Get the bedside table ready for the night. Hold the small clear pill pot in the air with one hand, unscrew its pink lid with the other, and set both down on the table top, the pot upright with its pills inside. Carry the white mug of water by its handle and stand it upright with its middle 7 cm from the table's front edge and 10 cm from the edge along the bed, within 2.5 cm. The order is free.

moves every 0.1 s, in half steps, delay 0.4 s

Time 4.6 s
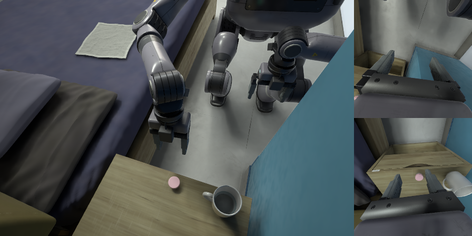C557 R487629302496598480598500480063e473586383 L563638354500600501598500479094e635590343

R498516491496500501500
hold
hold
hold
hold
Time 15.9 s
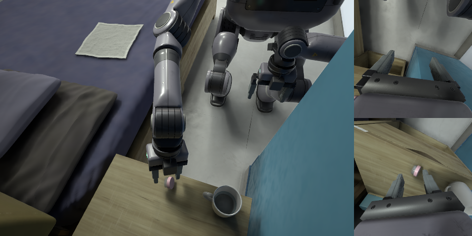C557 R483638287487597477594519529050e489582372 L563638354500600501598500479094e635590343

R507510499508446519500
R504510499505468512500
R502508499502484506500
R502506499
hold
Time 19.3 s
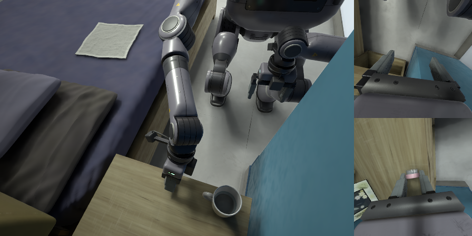C557 R486646285480593471533535588034e490585373 L563638354500600501598500479094e635590343

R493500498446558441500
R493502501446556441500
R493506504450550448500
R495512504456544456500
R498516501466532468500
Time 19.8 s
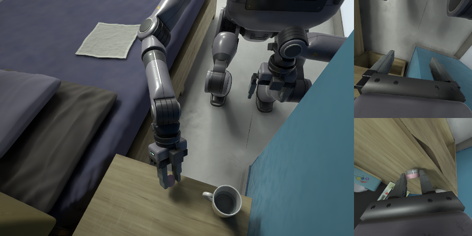C557 R484642284499580440581536547035e472595389 L563638354500600501598501479094e635590343

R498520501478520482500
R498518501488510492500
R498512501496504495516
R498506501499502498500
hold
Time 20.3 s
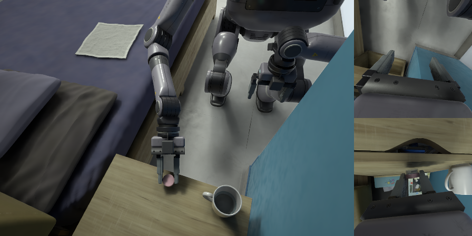C557 R482645284496550413600504498035e473612404 L563638354500600501598500479094e635590343

hold
hold
hold
R500498500510502500500
R500498500519504498500
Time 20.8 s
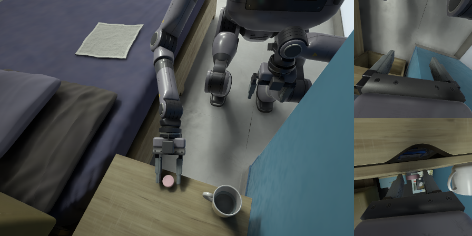C557 R481647285493545411600500493050e477616406 L563638354500600501598500479094e635590343

R498498501533508496500
R497502503547510495497
R498500504561512492500
R499500506565514491500
R499500506565514491500
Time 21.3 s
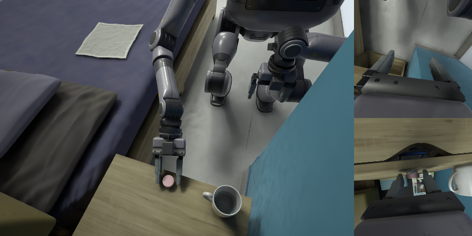C557 R482647285492553415600500491050e476614404 L563638354500600501598500479094e635590343

R499502506556512490500
R499502506542510491500
R498502504526506494500
R497500503513504497500
hold
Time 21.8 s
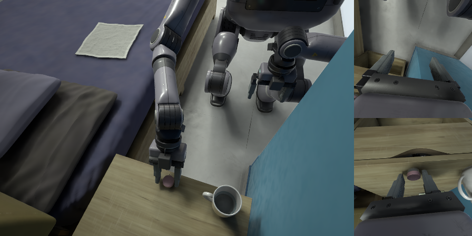C557 R482648286491589455598500481047e481601386 L563638354500600501598500479094e635590343

hold
R500502500
hold
hold
R502502499
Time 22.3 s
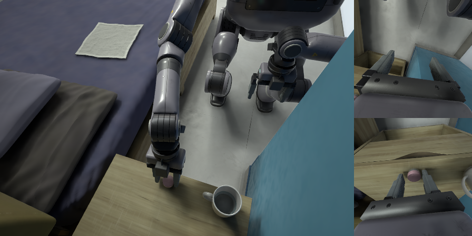C557 R482648287494596471597499477047e490590375 L563638354500600501598500479094e635590343

R504504499501500502473
R504504499
hold
hold
hold
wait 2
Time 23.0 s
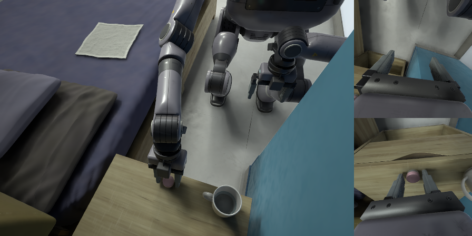C557 R483648286493596472597500477047e491590374 L563638354500600501598500479094e635590343

hold
R500492500500502500500 L482500510504498507500
R500480500500506500500 L458500519510494518491
R500462500499510498500 L427498531518488532500
R503448500499516498500 L401492543527480545481
R507436505500524500500 L376478550535472559500
R514432514500532500500 L364462549543466565484e489562537
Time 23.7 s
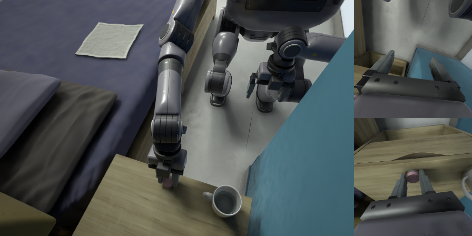C557 R483647287493596472597500476034e491590374 L560638355496600502598504480094e634590343

R529436533500542500500 L370448537549460569500e493566545
R542448545500548500500 L387442523548458564500e498562545
R531470534500534500500 L432460509530472543500e507518512
R511490514 L474482503512488518500e513466471
R501500502 L497496497e516434450
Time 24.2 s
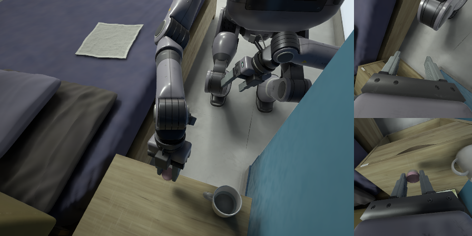C557 R485632289487596473590500456034e488589375 L532633366449583524586550510064e631602349

Le510424453
Le504420458
Le501418463
L502502499e493418469
L502500499e490414475
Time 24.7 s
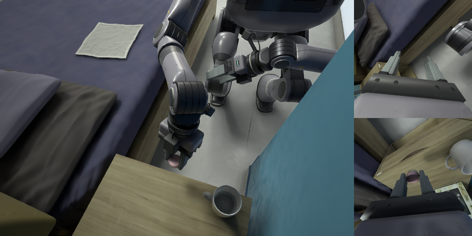C557 R490627294482596477580500440034e486591377 L520626368427562527568565534064e632602349

Le482412481
Le477414488
Le475418495
L502500499e473424499
Re500502500 Le473430504
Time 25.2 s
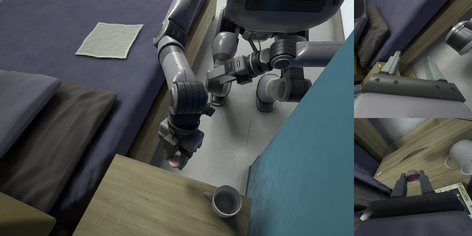C557 R490627294482596477580500440034e486591377 L520626368426562527568565534064e631581340

Le471442508
L500498500e476454509
Le485466507
L500500500500498500500
R501500502 L499500498500498500490e491484505
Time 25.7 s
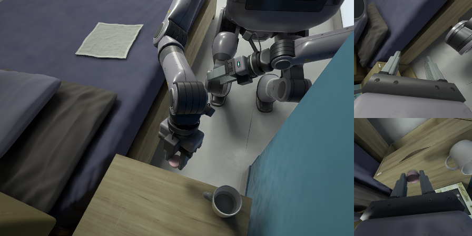C557 R490627294482596477580500440034e486591377 L520626368427562527568565534064e625560339

R522494523500518500500 L482486494514486514500e509518495
R553482558500546500500e502524512 L452460482536468538500e531576485
R569478575500558500500 L444448463552452553500e548626486
R566482575500556500500 L454454437554442557500e554650500
R552488561502546499500e513516503 L474470415556438552500
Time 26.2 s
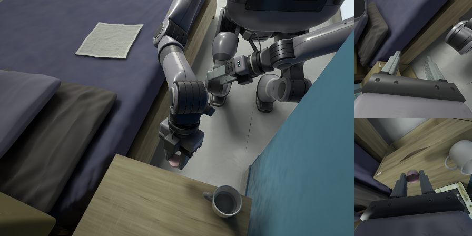C557 R490627295482596477579500439034e486591377 L520626368426562526567566535064e620552341

R536492541502532499500e492490499 L489488398556436547500
R518496522502518499500e483478496 L500512383557434544500
L506534371556432540500
L508552374552436532500e479598566
L505554390546442524500e459564554
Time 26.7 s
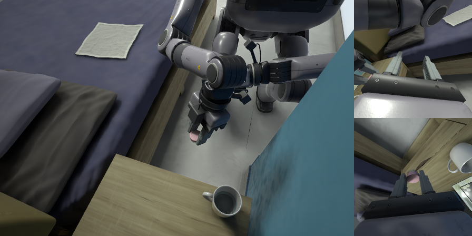C557 R505622312474596486546500411034e488598379 L509615353401515501509555583054e631581340

L501548416534456516500e456538541
L497536443522470511500e460520527
L495518468512484505500
hold
hold
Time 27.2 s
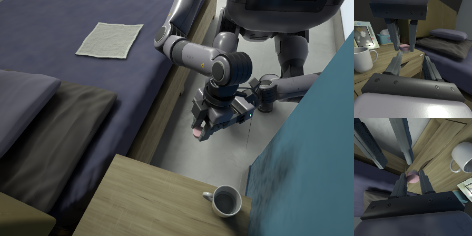C557 R506622313474596488541500409034e486595379 L510625324412498453453512588054e630610355

hold
hold
L493498498498500501500
L488498495
L477494491498500504500
L471492487497500505493
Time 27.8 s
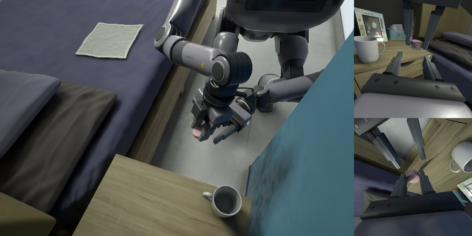C557 R506622313474596488541500409034e486595379 L510630316419500441441500581054e624613359

L470490486497500505500
L475492485497500503491
L481494487
L489496493
L495498497
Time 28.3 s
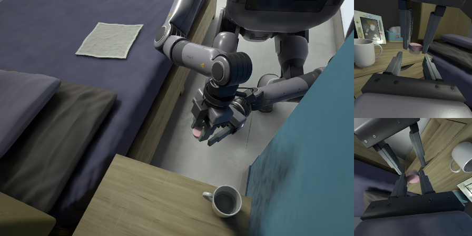C557 R506622313473596488541500409034e486595379 L505629314419497441441500581054e619612360

hold
hold
L501500502500500500471
hold
hold
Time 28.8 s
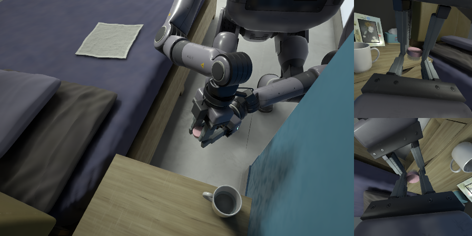C557 R506622313474596488541500409034e486595379 L501627312419495441441500581045e614610361

hold
hold
hold
hold
hold
R500500500500488500500e485492504
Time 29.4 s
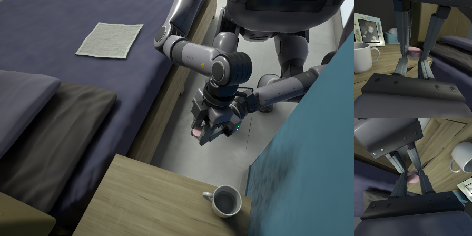C557 R506622313474596488541500409034e486595379 L501627312419495441441500581029e614610361

R500500500500470500500e466482509
R498500501500444500500e447474517
R500500503500422500500
R500500503502408499500 L500500500
R501500502502402499500
R501500502503400500500e457486530
R501500502503400500500
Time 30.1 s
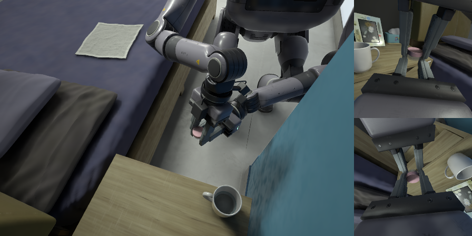C557 R506622313478596481565500424034e480592380 L501627312419495441441501581029e614610361

R500500503503400500500
R498500501503402500500
R498500501503402500500
R498500501503400500500
R498500501503400500500
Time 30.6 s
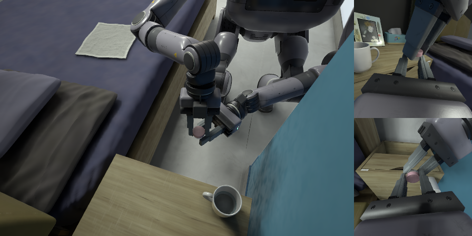C557 R506622313501595470600500503034e468589388 L501628312419496441441500581029e614610361

R498500501501400502500
R497500500501400502500
R497500500503400503500
R497500500503402503500
R496500501501402504500
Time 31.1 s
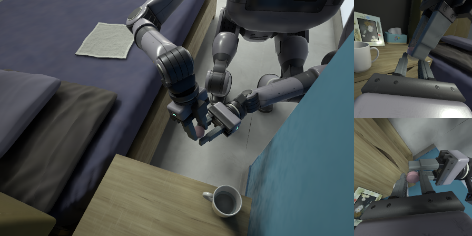C557 R506622313524595482561500580034e466586390 L501628312419496441441500581029e614610361

R496500501501400504500
R497498500501402504500
R496498498501404504500 L502500499499500498500
R496496498500410503500
R497494500500430500500
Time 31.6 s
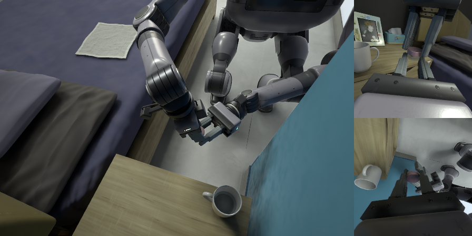C557 R506621313530595504484501599034e473582381 L501628312419496441441499581029e613610361

R497496500500454500500
R497498500498478501500
hold
hold
L504502499
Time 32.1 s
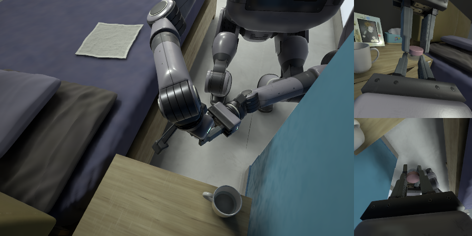C557 R506621313517595525416500555034e486575372 L501627312419496441441500581029e613610361

hold
R499496498
R497494497501504502500
R492488494500514500500
R486486489498530501500e490484503
R478486482498556501500
R473492476498576501500
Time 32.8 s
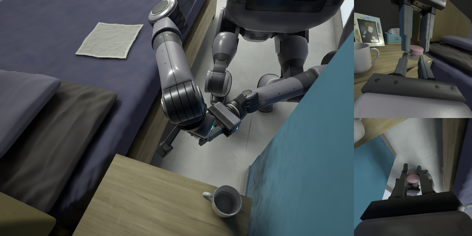C557 R506620313515596525413500550034e487574371 L501627312419496441441500581029e613610361

R463504471499594498500
R459512469499602498500 L498500501
R459524466497604500500
R459534466498606501500
R459544466500608500500
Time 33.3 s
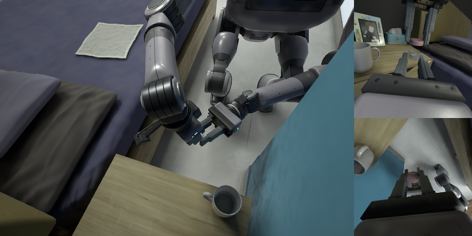C557 R501617309524596517443500582034e485571372 L502628312419496441441500581029e614610361

R457548466499608498500
R459550466497606500500e480526519
R459552466498606501500
R462554466498602501500
R465554469497596500500
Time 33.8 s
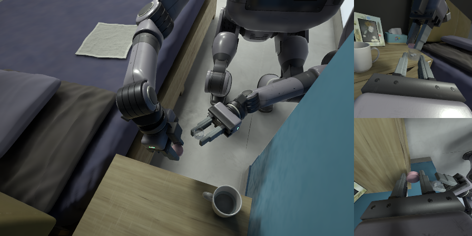C557 R490626300528596490535499594034e477578377 L501628312419496441441500581029e614610361

R467556473497586500500
R474556477499570498500
R480550485500550500500
R487538490498532501500
R493524495498516501500
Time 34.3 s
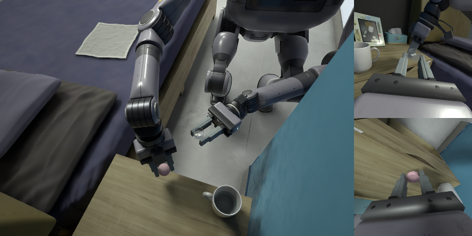C557 R480640291509596472595500530034e476584380 L501628312419496441441500581029e614610361

R499514498500506500516
hold
hold
hold
R502504499500500500500
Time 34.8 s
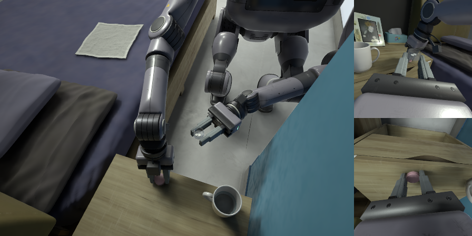C557 R477650288499596470600500497034e484587376 L501628312419496441441500581029e614610361

hold
hold
hold
R504494499
R507482499
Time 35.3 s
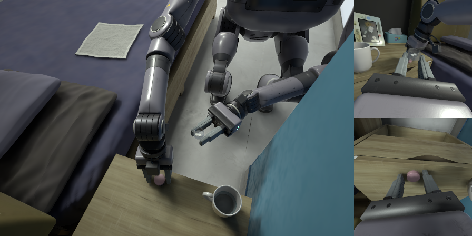C557 R476650288499596471600500496050e485586375 L501627312419496441441500581029e614610361

R511458507
R521438516
R539422532e440486537
R557412544
R568408555502500499500
R574408559
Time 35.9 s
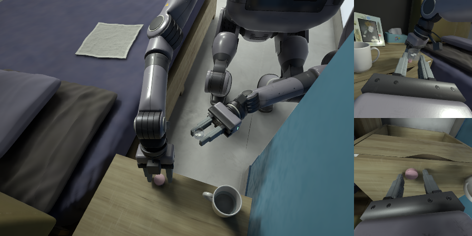C557 R477646289499596471600500496050e482586377 L501628312419496441441500581029e614610361

R575424563
R573444561
R564476553
R551502541503498497497
R532524526
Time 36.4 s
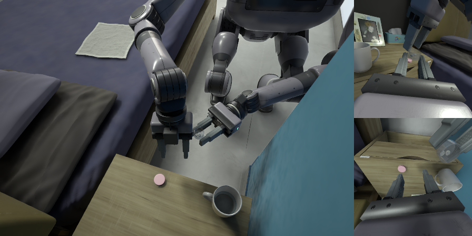C557 R491623300498595470600501496050e469582385 L501627312419496441441500581029e614610361

R516528513
R507524505
R501516502500500500470
hold
hold
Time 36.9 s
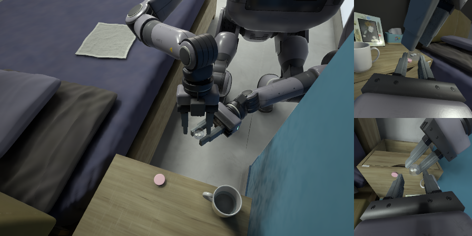C557 R505618313499596471600500496048e467584388 L501628312419496441441500581029e614610361

hold
hold
hold
L500498500500500500521
hold
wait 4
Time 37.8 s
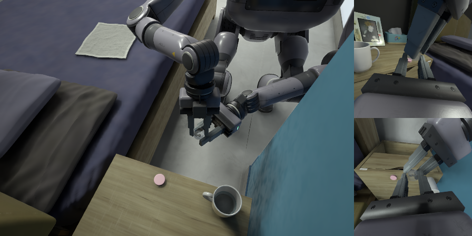C557 R506621313499596471600500496029e467585388 L501628312419496441441500581029e614610361

R500498497 L504502502
R500496497 L511504507
R495492491 L520508515
R489490480 L532510526e539516497
R481494461 L548510536e557520497
R472506443 L561510546e571524501
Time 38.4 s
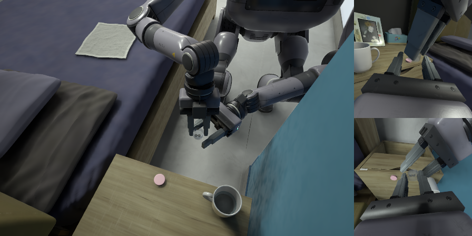C557 R506622313499596471600500496029e467585388 L501627312419496441441500581050e614610361

R464526431498500501500 L565508548e573524504
R461548424 L564504546e569518505
R459564422 L553502539e558512507
R460572426 L536500528e538508505
R468576439 L520500515
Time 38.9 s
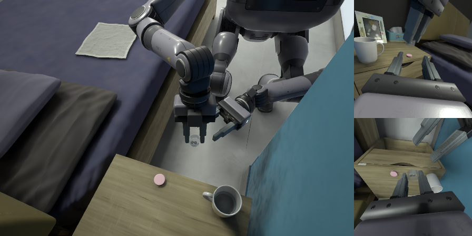C557 R502621306499596472600500496029e470583385 L512630319419496441441500581050e626615361

R475570453
R483558470497500503500 L501498502
R490544485
R496532495
R499518498
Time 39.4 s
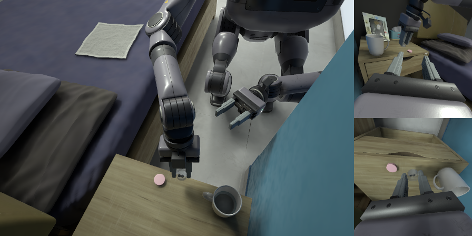C557 R493637287500596472600499496029e484584375 L523630328419496441441500581050e639618362

R502508499500500500517
hold
hold
hold
hold
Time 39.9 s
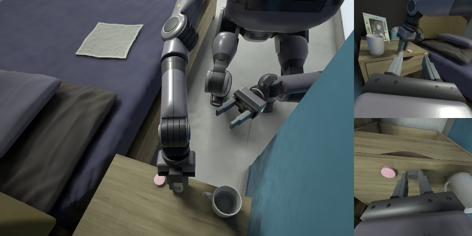C557 R491648283499596471600500497029e494584371 L524630328419496441441500581050e639618362

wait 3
R500492500
R500482500498498501497
R503468500494490502500
R507458499488478505500
R513450500478462508500e425508541
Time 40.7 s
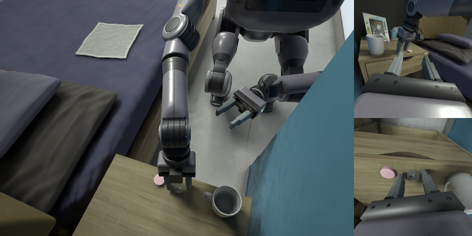C557 R491648283499596471600500496046e495584370 L524630328419496441441500581050e639618362

R520448502468448508500
R524452504461436506491
R528456500456430500489
R527466496457432491500
R525476493459434487500
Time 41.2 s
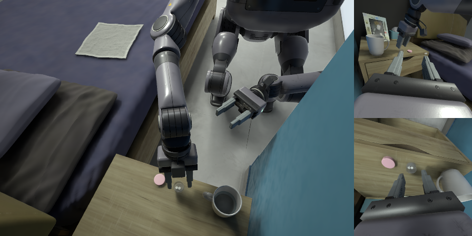C557 R492641283500593464600503507044e483586376 L523630328419496441441500581050e639618362

R524488488463440484500
R522498489469450481500
R519502492479462484500
R512502495488474489500
R507498496493486495500
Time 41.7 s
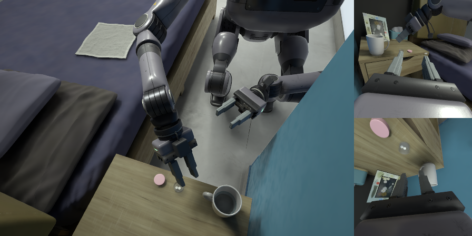C557 R498629283528574440581515557032e470591388 L524630328419496441441500581050e639618362

hold
hold
hold
R500498500501498502500
R500496500503496503500
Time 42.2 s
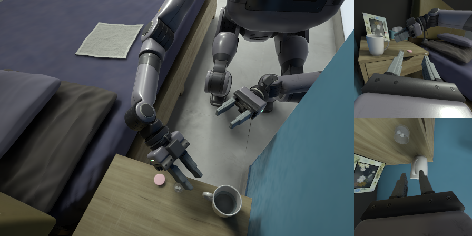C557 R502628281560555442559520578032e476595385 L523630328419496441441500581050e639618362

R505494496504494507500
R508494494503494510500
R515500487503494510500
R520514481504494507500
R527524476
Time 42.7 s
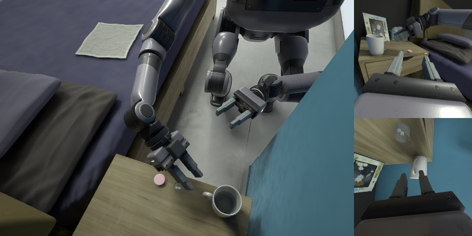C557 R503628281560557443557520580032e476594384 L523630328419496441441500581050e639618362

R527526476
R519520482
R511510488
R503506495
hold
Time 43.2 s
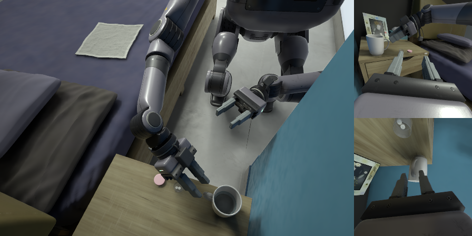C557 R508631276559562448551522583032e483590377 L523630328419496441441500581050e639618362

hold
R500500500498500501468
hold
hold
hold
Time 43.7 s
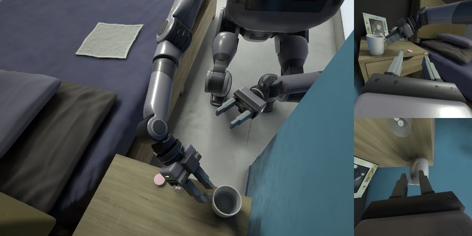C557 R510633274559561447552522583032e489588374 L523630328419496441441500581050e639618362

hold
hold
hold
hold
R499496506502498499500
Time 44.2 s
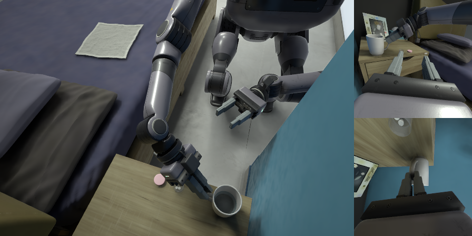C557 R510633274559561447551522583011e489588374 L524630328419496441441500581050e639618362

R500492513505496496500
R503484526509490492500
R506476539511484488500
R505472553514480486500
R506472557516478482500
